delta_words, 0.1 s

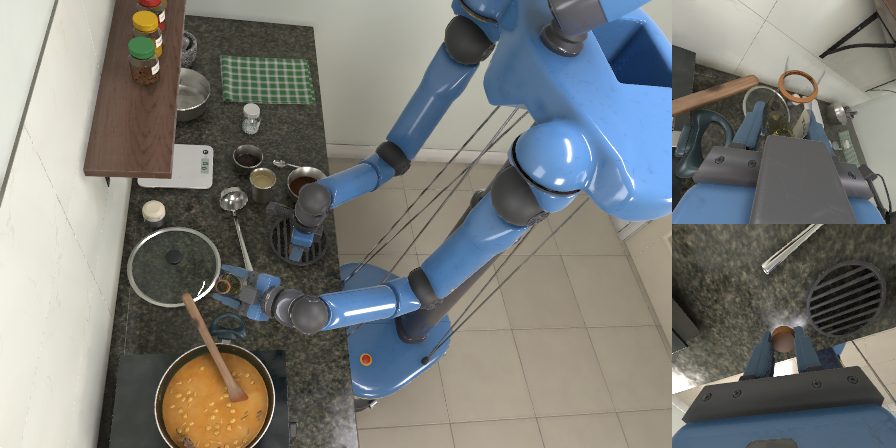R 116 1204 676, -7 100 -6, 13 7 99, 30. L -49 1084 511, -80 40 44, 20 -52 83, 55. Camera 2202, 15 83 53, 98 -18 0

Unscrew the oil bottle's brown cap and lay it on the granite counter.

R right 29 down 43 near 10 cw 5 tipright 1 close 30 L right 3 up 12 near 35 tipaway 8 ccw 2 tipright 3 close 6
